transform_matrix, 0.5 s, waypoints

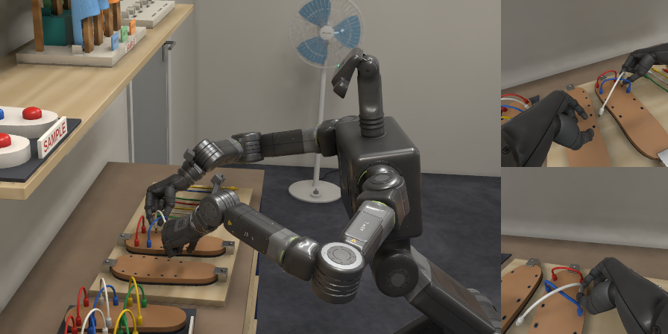R 610 22 71, 15 55 -82, 96 -28 -1, 1, tips 15 35 124, 16 58 125, 7 45 64, -10 43 57, -22 41 52. L 535 203 87, -7 -46 -88, -99 15 0, 10, tips 15 -29 124, 15 -65 125, 6 -44 74, -10 -40 66, -21 -39 59. Base. Camera 469 1746 911, -6 -93 -37, -100 5 3
right matrix: 0.239 0.959 0.154 0.610 0.788 -0.285 0.545 0.022 0.567 -0.009 -0.824 0.071; gripper: 0.001; thumb: 0.015 0.035 0.124; index: 0.016 0.058 0.125; middle: 0.007 0.045 0.064; ring: -0.010 0.043 0.057; little: -0.022 0.041 0.052
left matrix: -0.134 -0.989 -0.066 0.535 -0.873 0.149 -0.465 0.203 0.469 -0.005 -0.883 0.087; gripper: 0.010; thumb: 0.015 -0.029 0.124; index: 0.015 -0.065 0.125; middle: 0.006 -0.044 0.074; ring: -0.010 -0.040 0.066; little: -0.021 -0.039 0.059
base: 0.000 0.000 0.000

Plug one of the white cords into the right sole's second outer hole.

right matrix: 0.238 0.959 0.154 0.610 0.789 -0.283 0.546 0.021 0.567 -0.009 -0.824 0.062; gripper: 0.000; thumb: 0.016 0.041 0.122; index: 0.017 0.052 0.123; middle: 0.007 0.045 0.063; ring: -0.010 0.042 0.056; little: -0.021 0.041 0.052
left matrix: -0.135 -0.989 -0.065 0.535 -0.873 0.149 -0.465 0.203 0.469 -0.006 -0.883 0.087; index: 0.015 -0.064 0.125; middle: 0.006 -0.044 0.075
